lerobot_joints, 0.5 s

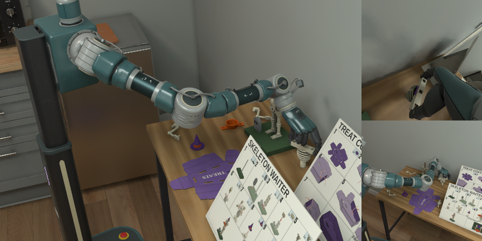R joints 52 50 -48 60 28 -80 81, 613 -525 908, 0 0 -100, 25 -97 0, 84, tips 15 -4 124, 24 96 125, 7 96 125, -10 40 60, -21 40 54. Torso joints 757. Base. Camera -353 -1643 1903, 36 78 -51, 88 -47 -8
{"j1.pos": 52.3, "j2.pos": 50.1, "j3.pos": -48.2, "j4.pos": 60.2, "j5.pos": 27.8, "j6.pos": -80.3, "j7.pos": 81.2, "grip.pos": 88, "thumb_x.pos": 14.9, "thumb_y.pos": -3.7, "thumb_z.pos": 124.4, "index_x.pos": 24.0, "index_y.pos": 95.5, "index_z.pos": 125.4, "middle_x.pos": 6.7, "middle_y.pos": 95.8, "middle_z.pos": 125.5, "ring_x.pos": -9.8, "ring_y.pos": 40.1, "ring_z.pos": 60.1, "little_x.pos": -21.3, "little_y.pos": 39.9, "little_z.pos": 54.4, "t1.pos": 757.0, "forward.pos": 0.0, "left.pos": 0.0, "turn_left.pos": 0.0}

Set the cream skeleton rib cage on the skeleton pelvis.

{"j1.pos": 53.6, "j2.pos": 52.3, "j3.pos": -47.2, "j4.pos": 64.7, "j5.pos": 29.3, "j6.pos": -82.8, "j7.pos": 77.5, "grip.pos": 73, "thumb_x.pos": 16.0, "thumb_y.pos": 26.9, "thumb_z.pos": 124.6, "index_x.pos": 22.6, "index_y.pos": 78.8, "index_z.pos": 126.0, "middle_x.pos": 6.4, "middle_y.pos": 79.9, "middle_z.pos": 124.4, "ring_x.pos": -9.8, "ring_y.pos": 41.1, "ring_z.pos": 56.7, "little_x.pos": -21.3, "little_y.pos": 41.0, "little_z.pos": 52.1, "t1.pos": 757.0, "forward.pos": 0.0, "left.pos": -0.1, "turn_left.pos": 0.0}
